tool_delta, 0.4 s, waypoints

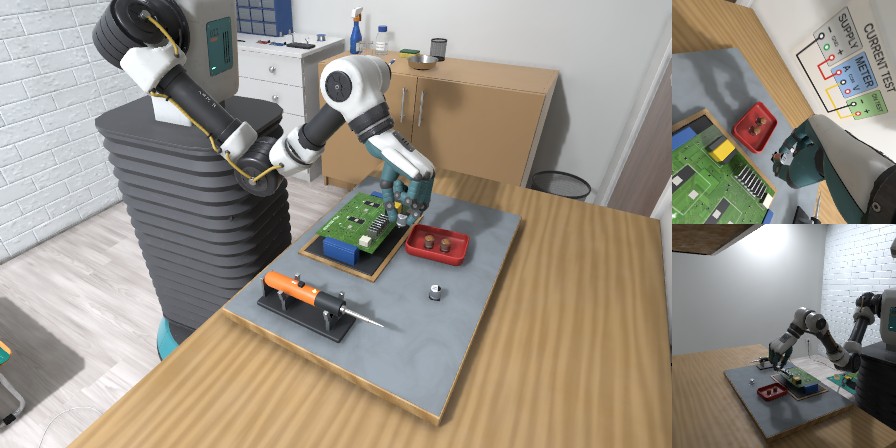R 103 372 550, -10 97 -24, 94 1 -34, 4, tips 15 33 124, 15 61 125, 7 44 72, -9 41 64, -21 39 58. Base. Camera 475, -1 58 82, 100 1 0

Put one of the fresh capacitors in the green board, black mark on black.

R500492494499500500496t500503499i500498499m500500500r500500500l500500499 B425511502
